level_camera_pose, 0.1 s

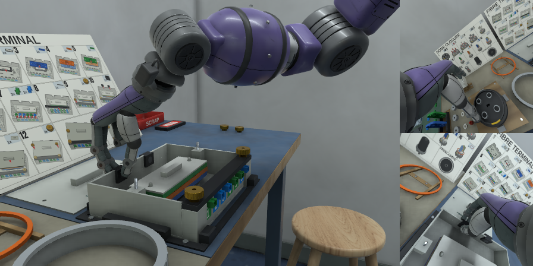R -131 194 526, -1 100 1, -91 -2 42, 10, tips 15 34 124, 24 59 125, 6 59 125, -10 43 55. L -212 -10 151, 0 100 0, 91 0 -42, 96, tips 15 12 123, 21 -106 124, 4 -106 125, -13 -107 122. Base. Camera 245, 0 25 97, 100 1 0
R467548382499600501409498542010t500500500i500500500m500500500r500500500 L447498288500600500591500458096t500500500i500500500m500500500r500500500 B500500500

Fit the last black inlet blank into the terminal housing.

R467549382499600501409498542009i499501500r500499501 L447497288
